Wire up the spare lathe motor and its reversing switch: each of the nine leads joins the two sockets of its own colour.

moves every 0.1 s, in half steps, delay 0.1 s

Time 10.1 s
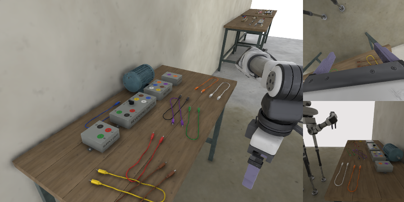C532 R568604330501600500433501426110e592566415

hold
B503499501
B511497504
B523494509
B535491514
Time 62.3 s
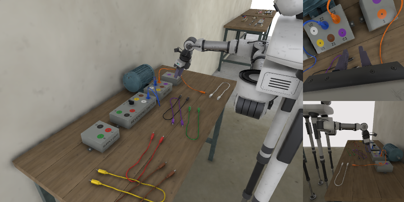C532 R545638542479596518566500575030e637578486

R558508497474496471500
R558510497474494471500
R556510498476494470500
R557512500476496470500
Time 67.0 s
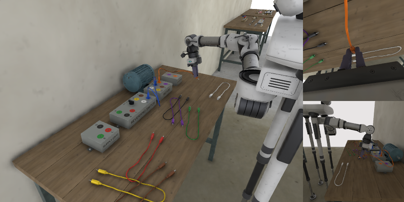C532 R575640552519597487555500583012e621572490

R461464533523498533500e539512492
R460466536521498534500
R459468537521498534500
R459470537521498534500
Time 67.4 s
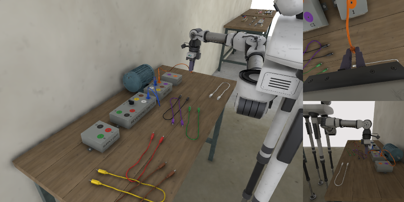C532 R567633559495600503554500584012e628573488

R457472538521498534500
R457476538522498536500
R455482539522498536500
R453486540521500534500
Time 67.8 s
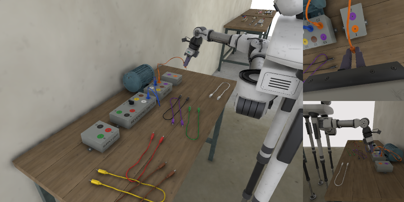C532 R558627567470594518552500585012e633577487

R453500540521498534500
R457514538521498534500
R466530533521498534500
R474540524519500530500
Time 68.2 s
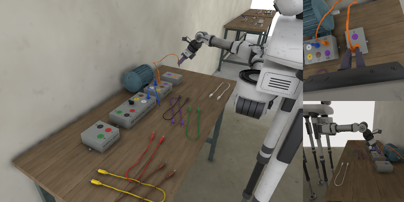C532 R548628575449580530551500586012e637585488

R484550516513500520500
R490554510506500510500
R494554506
R497548502501500502500
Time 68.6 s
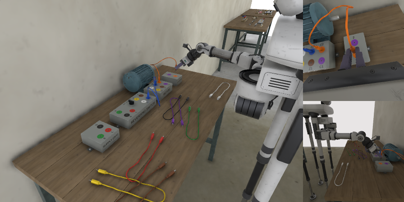C532 R545639578439570536551500586012e640598488

R500528500
hold
hold
hold
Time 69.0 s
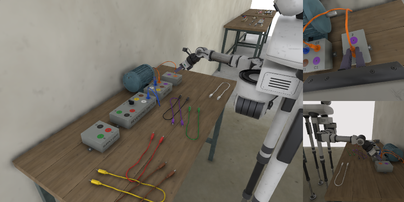C532 R545644578438570536551500586012e640601488

hold
hold
hold
hold
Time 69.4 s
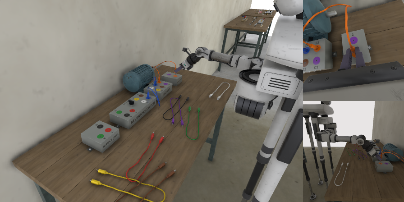C532 R545644578438570536551500586012e640601488

hold
hold
hold
R501504502
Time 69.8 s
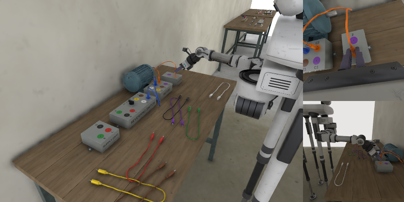C532 R545644578438570536551500586012e640601488

R502508503501500497500
R502512503
R501512502
R500512500
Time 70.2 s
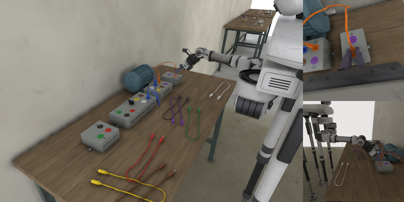C532 R545645578439571536551499586012e640601488

R500512500
R500514500
R500518500
R500526500
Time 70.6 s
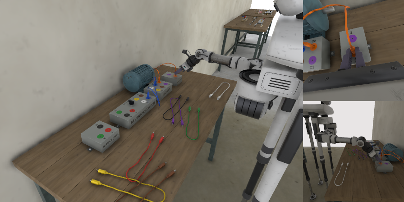C532 R545647578439570537551499586012e640603488

R500532500
R500534500
R500540500
R500540500
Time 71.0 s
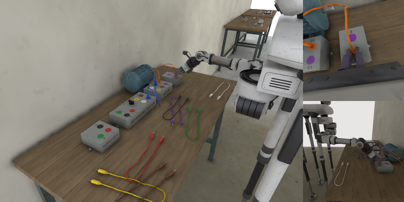C532 R545649578438569538551499586012e640605488

R500530500
R500522500
R500512500
R500504500
R500496500
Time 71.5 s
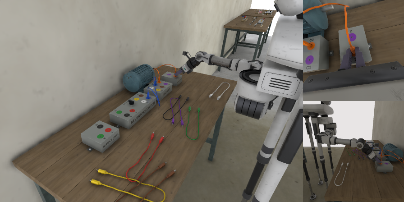C532 R545650578438569537551499586012e640605488

hold
hold
R500496500500500500512
hold
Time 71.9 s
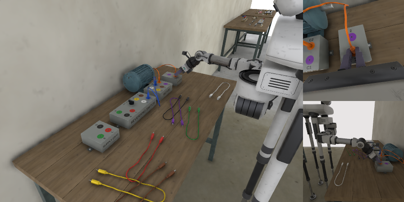C532 R545650578439571536551499586012e640604488

hold
hold
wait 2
R502500499
R512488493
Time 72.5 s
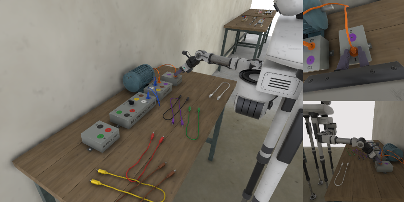C532 R545649578439570536551499586024e640604488

R523476485
R528466473500496500500
R526464465500492500500
R519466453500480500500
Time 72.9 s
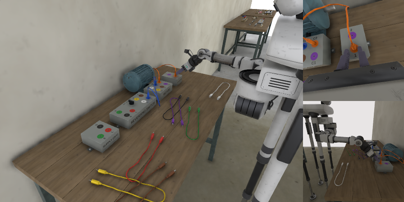C532 R549645575439570536550499587024e644602485

R512472440500470500500
R505478431500464500500
R499482425500462500506
R495490421500460500500
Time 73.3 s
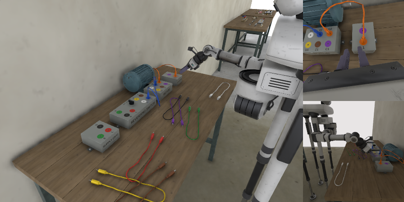C532 R552639564433570525534499594024e651602481

R492494420500460500500
R489498419500460500500
R488498422498460501500
R488500422498462501500
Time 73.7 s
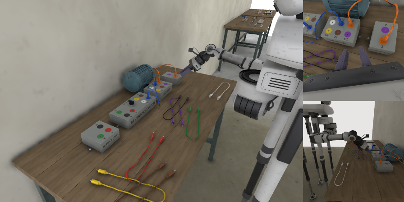C532 R550637547429570505506498600030e654606478

R486502421500462500500
R486506421499460498500
R484506422499460498500
R484508422500460500500
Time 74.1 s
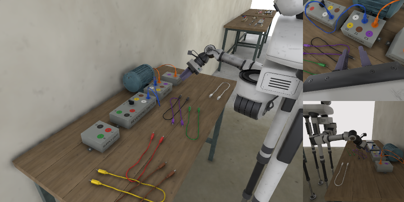C532 R548637531431571485478499598030e654609478

R484508422500462500500
R484510422499462498500
R482510423499462498500
R482512423500460500500
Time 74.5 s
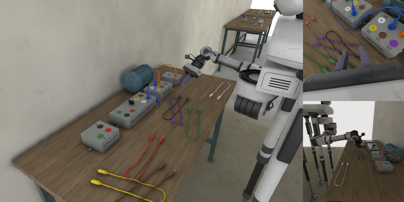C532 R544639514438571467452499588030e652612479

R482514423498460501500
R483514425500462500500e477506515
R482516423500462500500e475504516
R482516423499462498500
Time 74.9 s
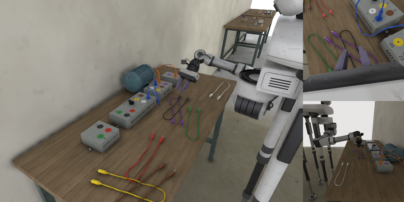C532 R541642498449571451430499571030e648614482

R481518426499462498500
R482522427500460500500
R482524427500460500500
R482528427500462500500
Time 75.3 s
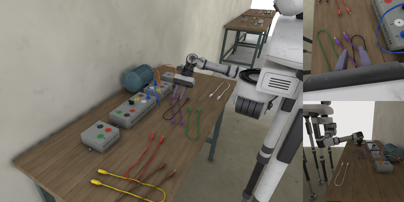C532 R537645482465571438413500549030e642616486

R483530429500462500500
R485536435500464500500
R486538446500468500500
R490540462500476500500
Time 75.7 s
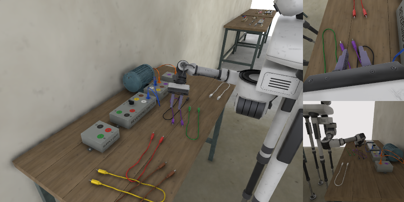C532 R534652467483571431403500523030e632620490

R495534478500484500500
R498522492
R499508498
hold
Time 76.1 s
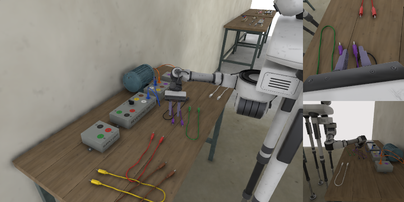C532 R533659462492571430401500510030e627623491

hold
R497510490500502500491
R494520481499504498500
R493524483
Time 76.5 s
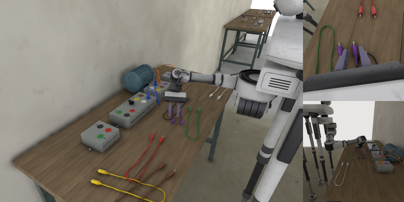C532 R532660461492571430401500511029e627623491

R496522493
R499516498
R500510500
R500504500
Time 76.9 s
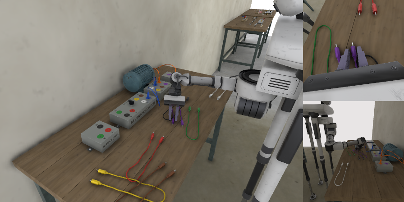C532 R532664459492570430401500512021e627626490

hold
R500500500500500500479
R500500500
hold
hold
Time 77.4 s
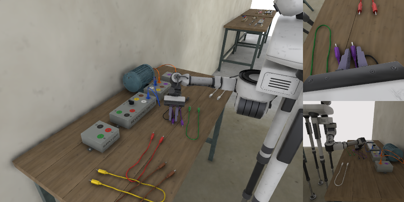C532 R532664459492570430401500512013e627626490

R500496500
R500478504
R500458512504500500500
R499442526515496498500e491442517
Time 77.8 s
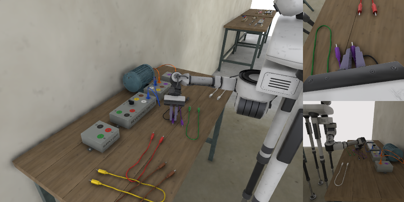C532 R532663459492570430401500512012e627625490

R498436538526494497500
R497434552533492498500
R496434559537490497500
R497434568539490496500
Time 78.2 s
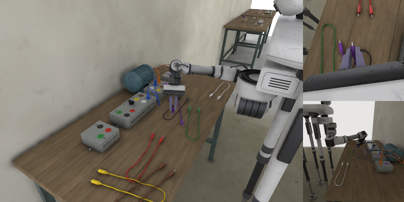C532 R531650467495581442400500509012e624612494

R496438571539492496500
R495442574538492499500
R495444576538490499500
R496446578539490501500
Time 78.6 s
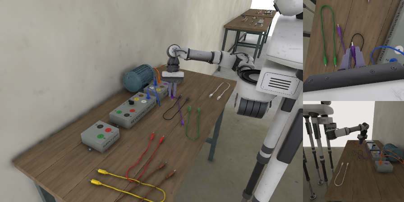C532 R530637481499594466400500502012e620595495

R494448579539490501500
R495452581539492501500
R496454583539492501500
R495460585540492503500
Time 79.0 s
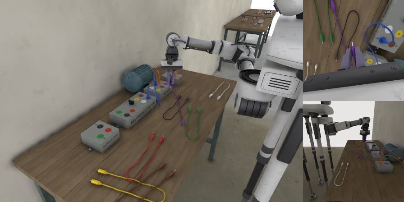C532 R529626498500600493400500495012e618584494

R494464588540490503500
R495470590540490505500
R494478592540490505500
R495488594540492505500
